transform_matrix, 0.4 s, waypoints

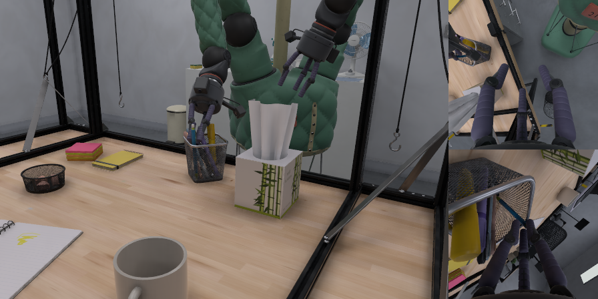R 455 -414 111, 63 -35 -69, 72 59 36, 14. L 367 -130 213, -19 -35 -92, -77 63 -8, 59. Camera 1249 -557 348, -92 25 -31, 25 97 2
right matrix: -0.284 0.723 0.630 0.455 0.727 0.590 -0.350 -0.414 -0.625 0.359 -0.693 0.111; gripper: 0.014
left matrix: -0.608 -0.771 -0.192 0.367 -0.691 0.632 -0.351 -0.130 0.392 -0.081 -0.917 0.213; gripper: 0.059

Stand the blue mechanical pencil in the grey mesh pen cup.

right matrix: -0.283 0.723 0.631 0.451 0.727 0.590 -0.351 -0.411 -0.626 0.359 -0.692 0.118; gripper: 0.022
left matrix: -0.608 -0.771 -0.191 0.367 -0.691 0.632 -0.352 -0.130 0.392 -0.082 -0.916 0.213
